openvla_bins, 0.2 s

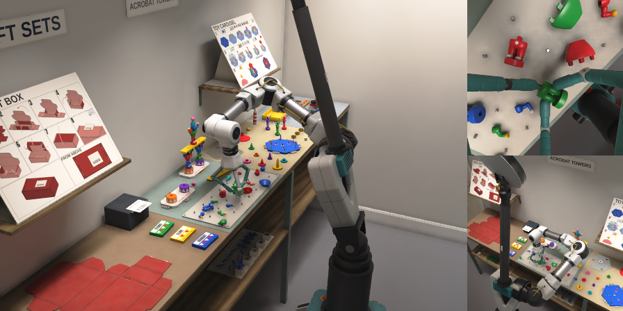R 10 162 2081, 10 86 50, 96 4 -26, 24, tips 0 -18 166, 16 9 167, -16 9 167. Camera 1002, 0 -91 -40

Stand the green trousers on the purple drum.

114 119 129 139 120 154 14 128 128 128 128 128 128 128 128 128
